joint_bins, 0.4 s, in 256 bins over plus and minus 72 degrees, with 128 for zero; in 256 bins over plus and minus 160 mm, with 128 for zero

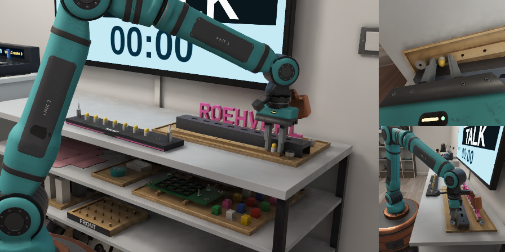R joints 13 15 100 0 66 -42, 756 -163 33, 0 0 -100, -48 88 0, 29. Base. Camera 14 -1197 416, 40 88 -25, 91 -41 3

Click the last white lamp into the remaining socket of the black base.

128 128 128 128 127 128 1 128 128 128
